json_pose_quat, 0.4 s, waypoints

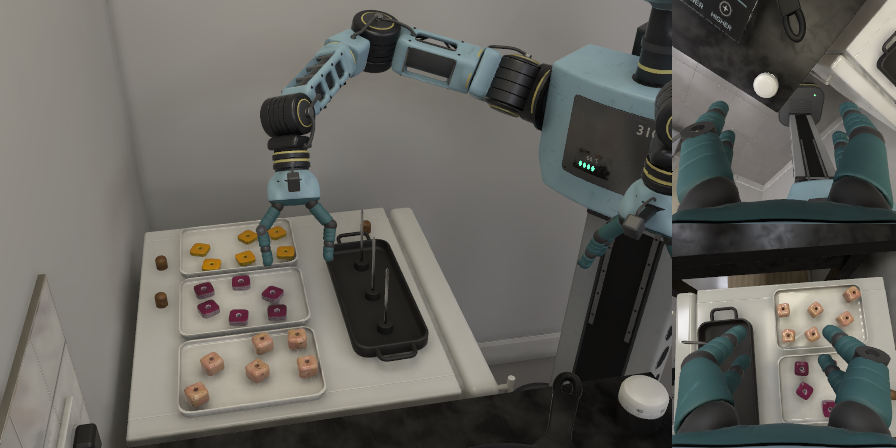R 567 -298 170, 34 42 -84, 77 -63 0, 79, tips 19 -47 131, 19 48 132, -19 48 132, -19 -48 132. L 399 163 284, 0 0 -100, 0 -100 0, 112, tips 19 66 131, 19 -66 131, -19 -66 131, -19 66 131. Base. Camera 1164 384 837, -59 -59 -56, -70 71 -1
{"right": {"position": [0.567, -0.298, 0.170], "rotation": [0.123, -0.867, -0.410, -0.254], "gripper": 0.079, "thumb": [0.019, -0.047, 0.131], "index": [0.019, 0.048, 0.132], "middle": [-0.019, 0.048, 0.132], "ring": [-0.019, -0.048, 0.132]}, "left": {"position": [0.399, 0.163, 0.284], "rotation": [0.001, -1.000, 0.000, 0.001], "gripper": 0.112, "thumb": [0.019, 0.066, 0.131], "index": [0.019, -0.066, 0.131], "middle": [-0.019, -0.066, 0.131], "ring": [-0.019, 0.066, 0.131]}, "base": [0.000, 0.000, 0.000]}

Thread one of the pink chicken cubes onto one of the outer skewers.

{"right": {"position": [0.596, -0.273, 0.074], "gripper": 0.056, "thumb": [0.019, -0.036, 0.131], "index": [0.019, 0.036, 0.132], "middle": [-0.019, 0.036, 0.132], "ring": [-0.019, -0.036, 0.132]}}
